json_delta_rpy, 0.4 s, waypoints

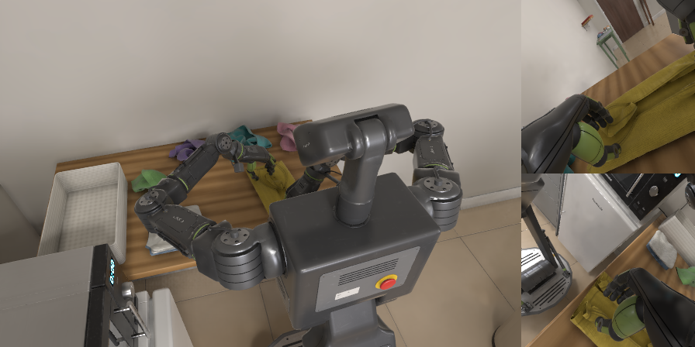R 300 -35 958, 3 -19 -98, -18 96 -19, 36, tips 15 21 124, 21 72 125, 4 72 125, -13 73 122, -28 75 109. L 517 34 949, 2 -16 -99, -13 98 -16, 36, tips 14 -21 125, 21 -72 126, 4 -73 126, -12 -73 121, -28 -75 110. Base. Camera -364 276 1863, 68 -18 -71, -29 -96 -3

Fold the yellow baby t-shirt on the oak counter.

{"right": {"position": {"x": 20.6, "y": -9.0, "z": 19.7}, "rotation": {"roll": 4.2, "pitch": 1.5, "yaw": -12.6}, "grip": 0.39, "thumb": {"thumb_x": 0.1, "thumb_y": -1.0, "thumb_z": 0.0}, "index": {"index_x": 0.0, "index_y": 0.8, "index_z": 0.0}, "middle": {"middle_x": 0.0, "middle_y": 0.6, "middle_z": 0.0}, "ring": {"ring_x": 0.0, "ring_y": 0.6, "ring_z": 0.0}, "little": {"little_x": 0.1, "little_y": 0.7, "little_z": 0.0}}, "left": {"position": {"x": 2.0, "y": 5.1, "z": 22.4}, "rotation": {"roll": 1.4, "pitch": 0.5, "yaw": 10.8}, "thumb": {"thumb_x": 0.1, "thumb_y": 0.7, "thumb_z": 0.1}, "index": {"index_x": 0.0, "index_y": -0.3, "index_z": 0.0}, "middle": {"middle_x": 0.0, "middle_y": -0.3, "middle_z": 0.0}, "ring": {"ring_x": 0.0, "ring_y": -0.3, "ring_z": 0.0}, "little": {"little_x": 0.1, "little_y": -0.4, "little_z": 0.0}}, "base": {"forward": -0.4, "left": 0.0, "turn_left": 0.0}}
